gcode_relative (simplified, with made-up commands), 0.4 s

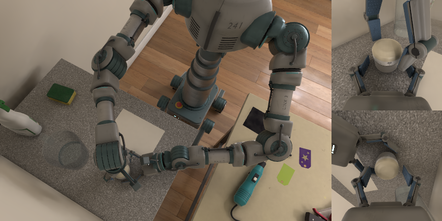R 636 -61 55, 0 -1 -100, 97 -23 0, 80. L 633 -56 18, 59 -74 -32, -78 -62 -1, 86. Base. Camera 684 105 869, -37 -15 -92, -49 87 5

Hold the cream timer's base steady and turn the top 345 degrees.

T2 G91 G1 X0.5 Y-0.3 Z-0.1 A-0.5 B0.2 C0.0 S53.0
